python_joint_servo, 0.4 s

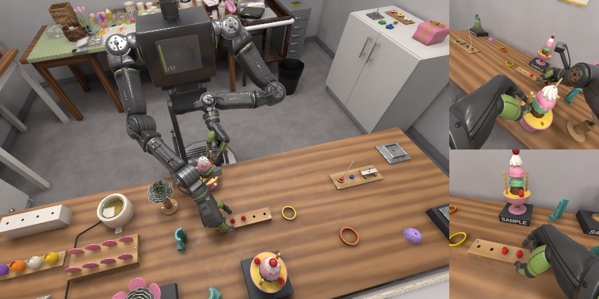R joints 55 1 -46 46 35 -42 50, 686 36 49, 7 55 -83, 99 -13 0, 26, tips 15 18 124, 15 75 125, 7 43 74, -10 40 66, -21 39 59. L joints 46 28 -81 126 -11 -96 146, 454 29 124, 58 -53 -62, -68 -74 0, 0, tips 16 -37 124, 17 -55 126, 7 -45 63, -10 -43 56, -22 -42 51. Torso joints 456. Base. Camera 973 -14 820, -61 11 -79, 25 97 -6
right.servo_j([0.955, 0.012, -0.801, 0.799, 0.605, -0.731, 0.870])
right.gripper.move(0.026)
right.move_thumb(0.015, 0.018, 0.124)
right.move_index(0.015, 0.075, 0.125)
right.move_middle(0.007, 0.043, 0.074)
right.move_ring(-0.010, 0.040, 0.066)
right.move_little(-0.021, 0.039, 0.059)
left.servo_j([0.794, 0.495, -1.418, 2.193, -0.188, -1.683, 2.556])
left.gripper.move(0.000)
left.move_thumb(0.016, -0.037, 0.124)
left.move_index(0.017, -0.055, 0.126)
left.move_middle(0.007, -0.045, 0.063)
left.move_ring(-0.010, -0.043, 0.056)
left.move_little(-0.022, -0.042, 0.051)
torso.move(0.456)
base.move(0.000, 0.000, 0.000)

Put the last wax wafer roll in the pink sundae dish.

right.servo_j([0.954, 0.013, -0.801, 0.802, 0.604, -0.733, 0.871])
right.move_little(-0.022, 0.039, 0.058)
left.servo_j([0.808, 0.489, -1.434, 2.176, -0.195, -1.670, 2.579])
left.move_thumb(0.018, -0.046, 0.122)
left.move_index(0.018, -0.047, 0.123)
left.move_middle(0.007, -0.044, 0.062)
